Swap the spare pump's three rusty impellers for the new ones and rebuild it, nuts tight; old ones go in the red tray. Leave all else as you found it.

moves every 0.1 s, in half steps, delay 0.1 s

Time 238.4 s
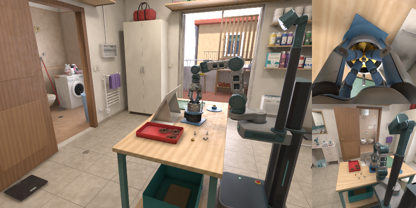C518 R578605596500600500434500575018t500482657i518500657m500518657r481500657e638526560

hold
R500500500
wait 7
Rt500505498i491500496m500491496r509500496
Rt500502499i497500498m500496498r503500498
Rt500499500i501500500m500501500r499500500
Rt500497500i503500500m500503500r497500500
Rt500495500i505500500m500505500r495500500
Ri504500500r496500500
Rr498500500
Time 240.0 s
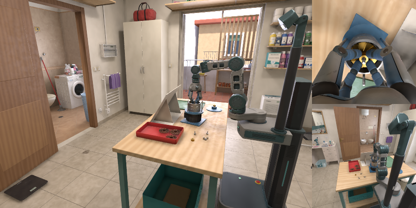C518 R578605596500600500434500575023t500479657i521500657m500521657r478500657e638526560

hold
R500498500
R500484500
R500466500500498500500i501500500m500501500
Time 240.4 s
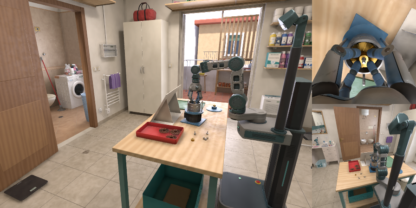C518 R578604596500600500434500575029t500476657i523500657m500523657r476500657e638526560

R500450500500494500500r499500500
R499444494500490500500t500499500i501500500m500501500
R494458473500476500500i501500500
R488478447500462500500
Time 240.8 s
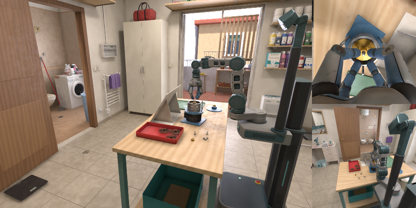C518 R577594595500600500429500571030t500476657i524500657m500524657r476500657e640526560

R480496418500452500500
R473506397500446498500
R473514387500444500500
R472522385500446500500
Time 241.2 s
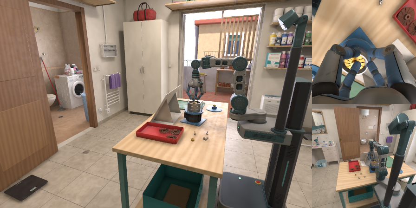C518 R573594577500600500409500541031t500475657i525500657m500524657r475500657e641526555

R474528385500448500500
R472532385498450500500
R473536387498450500500
R473542389498450500500
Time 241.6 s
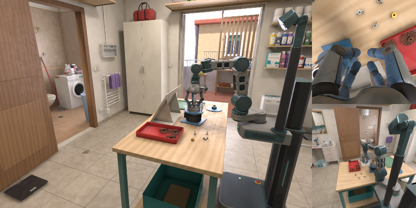C518 R567600552500600500400500503031t500475657i525500657m500524657r475500657e639526549

R472550392498450500500
R474556395498452500500
R476566403498452502500
R478574411498454502500e459520456
